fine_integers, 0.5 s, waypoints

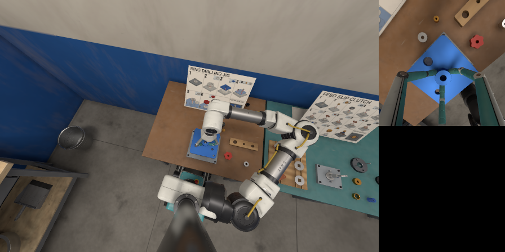R 321 -12 131, 0 0 -100, -95 -33 0, 36, tips 0 -21 198, 22 14 200, -23 14 199. Base. Camera 87 11 954, 34 11 -93, 30 -95 0
32116,-1240,13125,25557,-18226,-21,3642,0,-2060,19783,2197,1397,19978,-2324,1411,19948,0,0,0

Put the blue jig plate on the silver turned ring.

32367,-1370,12925,25325,-18050,-386,3755,0,1145,18576,-2983,-1138,17181,2869,-1193,17146,62,-23,-1
